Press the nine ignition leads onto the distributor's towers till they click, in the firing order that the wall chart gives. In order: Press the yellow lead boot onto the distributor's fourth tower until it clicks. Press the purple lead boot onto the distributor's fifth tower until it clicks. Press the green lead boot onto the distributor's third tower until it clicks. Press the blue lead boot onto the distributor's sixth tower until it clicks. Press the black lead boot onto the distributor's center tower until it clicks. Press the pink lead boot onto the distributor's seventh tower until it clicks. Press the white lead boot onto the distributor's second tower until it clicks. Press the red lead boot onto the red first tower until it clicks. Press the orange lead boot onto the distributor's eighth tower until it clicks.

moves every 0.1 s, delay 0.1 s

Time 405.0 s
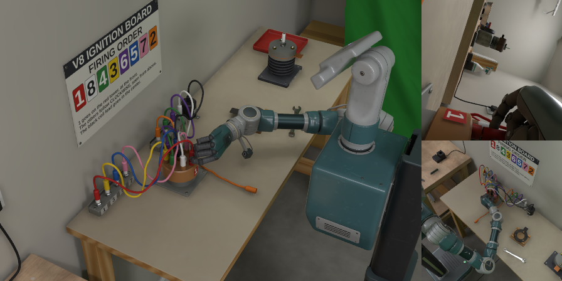C540 R490780560404523488506474404001t511536605i519559608m507545562r489543556l478542551e613777593

R500505500502499499500e501502498
R500499499511500500500
R500498499510500501500
hold
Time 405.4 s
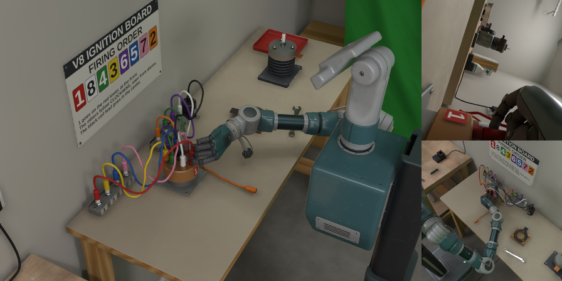C540 R490780560404524489506481402002t513535605i520559608m507545562r489543556l478542551e613775595

hold
hold
hold
R500500499t502507496i500491495
R500499499t499500500i500499500
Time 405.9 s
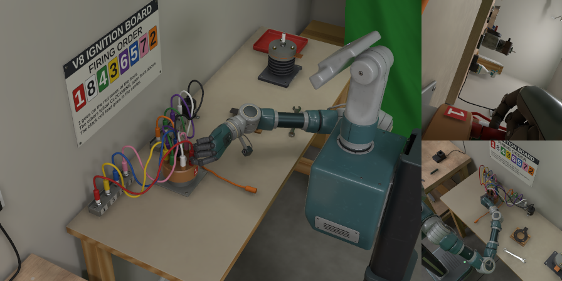C540 R490780560404524489507481402002t514535605i519559608m507545562r489543556l478542551e613775595

Rt500499500i500501500
R500498499t501498500i501501500
Rt501497500i501501499
Rt500497500i500502499
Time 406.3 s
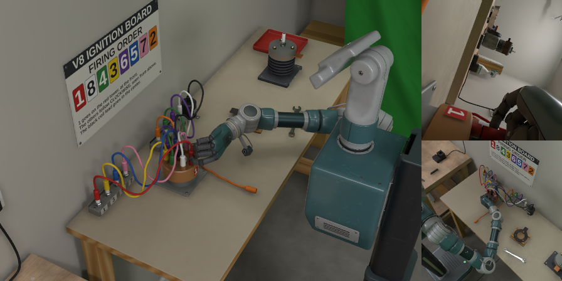C540 R490779560404524489507481402006t514533606i520562609m507545562r489543556l478542551e613775595

Rt501494501i499506499m500499504r500498504l500499503
Rt502496500i498505499m500498507r500499503
R501500498501500499500t503498501m500498508r500498506l501498506
R500499498505499497500i499500500m500500506r500500504l501499503
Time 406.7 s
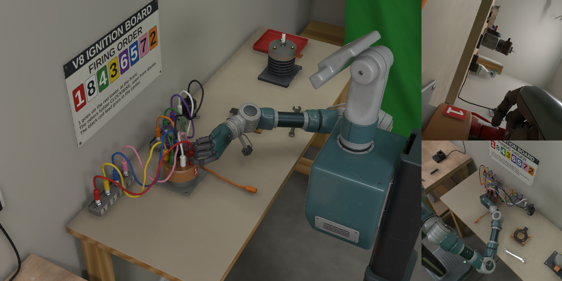C540 R490779560404524489507482402012t515528606i518567608m507543569r490541560l478540555e613775595

R499498498510499496500t503500500m500501505r500500504l500500503
R499497498512499495500t503500500r500500502l500500502
R500496498512499495500r500500502
Rt499500500l501500501
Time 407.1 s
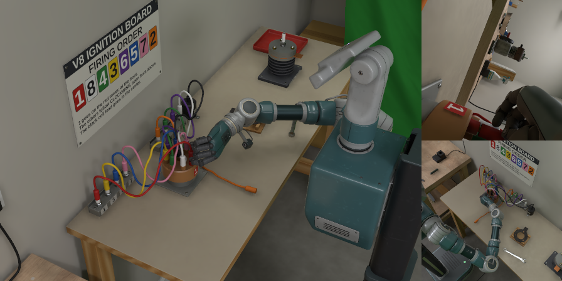C540 R489779560406532492507496400012t518528606i518566608m507544574r490541564l478540558e611768600

R500499498503500499500t499500500r500500501l501500501
Rr500499501
R500499499
Rt500503500i500497500r500499501
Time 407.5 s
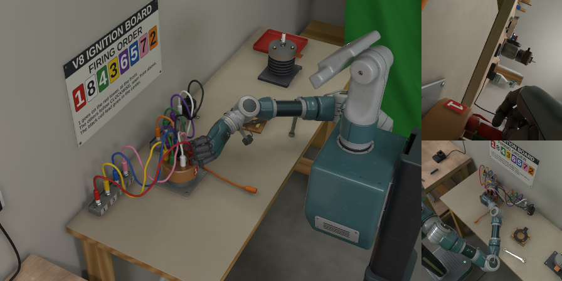C540 R489779560406533493507499400012t517528606i518566608m507544574r490541565l479540559e611766601

Rt500505500i500495500
Ri500495500
Ri500495500
Ri500500499
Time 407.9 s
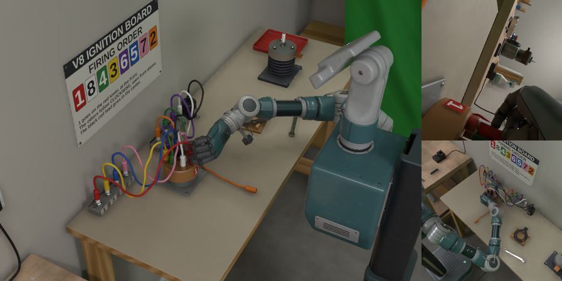C540 R489778560406533493508499400005t517533607i518562608m507544574r490540566l479540559e611766601

Rt500501500i500501500
Rt501500499i501496499
Rt501506496i502489496m500500498r500500498l500500499
Rt502512493i503484492m500500497r500500497l500500497
Rt502514492i503484490m500500497l501500497
Rt502516493i503484491m500500497r500500497
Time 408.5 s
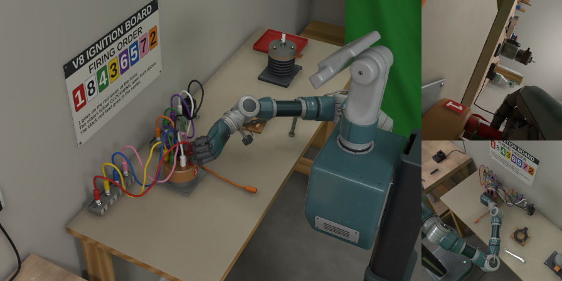C540 R489778560406533492508499400002t518534605i519559608m507544571r490540564l478540557e610767601

Rm500500497r500500497l501501498
Rt501515492m500500497l500500498
Rm500500497r500500497l500500498
hold
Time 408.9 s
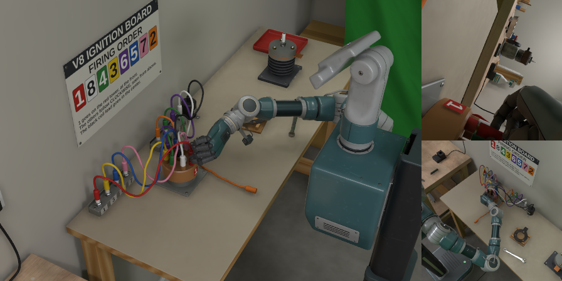C540 R489778560406533493507499400002t518535606i518559608m507544568r490540561l479540554e611767601

Ri504483490m500500497r500501497l500501498
hold
hold
R501503499498500499500m500501498r500501499l500501499
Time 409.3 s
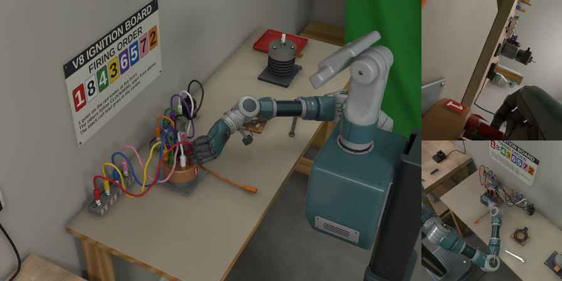C540 R489778560406533493507499400002t518535605i518559608m507544564r490541557l478541552e611767601

R502506500495499498500
R502509500494499498500
R501511500494500498500r500501499l500500499
R501513500494500499500
